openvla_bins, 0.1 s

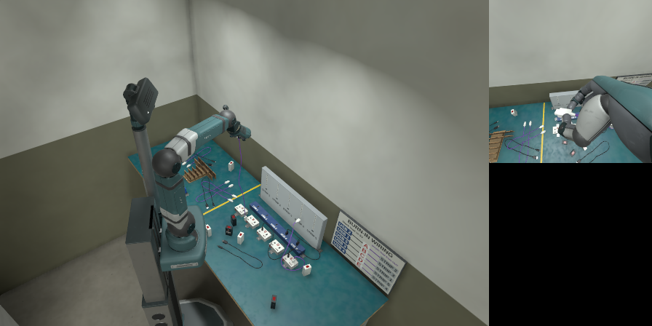R -33 -120 1653, -33 29 90, 94 14 30, 5, tips 19 32 108, 18 57 111, 6 46 62. Base. Camera 1617, 1 -76 -65

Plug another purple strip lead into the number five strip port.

144 135 120 129 136 134 0 128 128 128 128 128 128 128 128 128 128 128 128
